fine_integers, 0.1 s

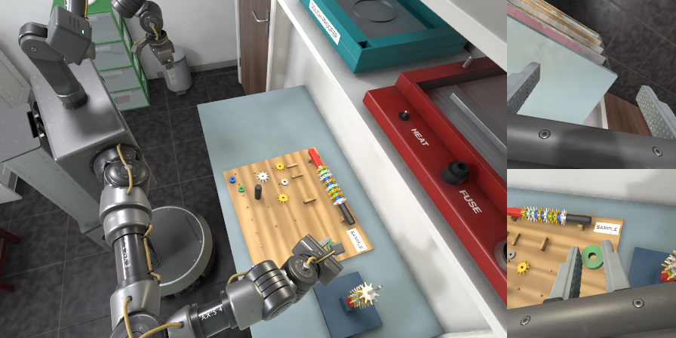R 454 -646 284, 79 12 -60, 16 -99 1, 23. L 349 190 334, 0 0 -100, 0 100 0, 110. Base. Camera 144 -731 1017, 30 46 -83, 84 -54 1
45370,-64573,28378,-27407,-2209,-13791,2330,34943,18969,33375,13,-31411,1,11000,0,0,0

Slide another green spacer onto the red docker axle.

46245,-69357,31407,-28066,-102,-14191,50,34955,18966,33373,14,-31410,1,11000,1,5,-3
